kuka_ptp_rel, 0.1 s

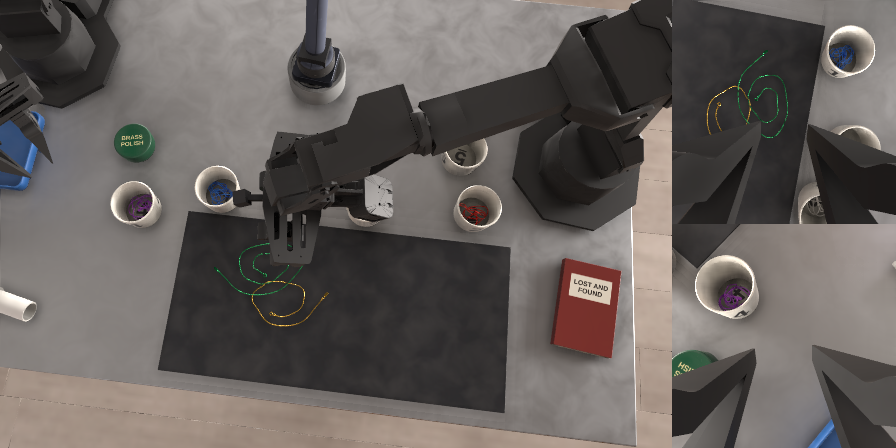R joints 19 -28 137 17 51 139, 299 -338 138, 26 33 -91, 79 -62 0, 34. L joints 58 17 75 6 71 161, 309 29 193, 8 -31 -95, -97 -24 0, 28. Camera 451 153 831, -23 -7 -97, -24 97 -1

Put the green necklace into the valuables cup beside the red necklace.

R: PTP_REL {A1 -1.64, A2 -1.01, A3 0.12, A4 0.22, A5 1.02, A6 -0.22}
L: PTP_REL {A1 0.44, A2 2.05, A3 0.62, A4 -0.45, A5 -1.85, A6 0.79}
